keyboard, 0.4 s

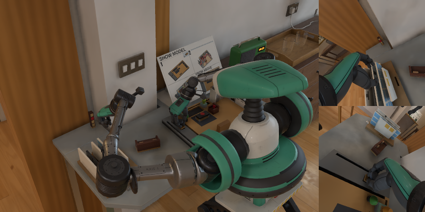R 92 1027 1237, 11 99 -2, -83 8 -55, 3, tips 17 35 124, 23 55 124, 6 51 124, -10 43 56, -22 42 51. L -202 866 1034, 0 100 0, 76 0 -65, 42, tips 15 -18 124, 24 -75 125, 6 -75 125, -10 -40 66, -21 -39 60. Base. Camera 1070, -1 59 80, 100 1 0

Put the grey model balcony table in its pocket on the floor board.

R> d3 f3 i1 q1 j9 x3 thumb 1 5 -2 middle 0 -1 -1
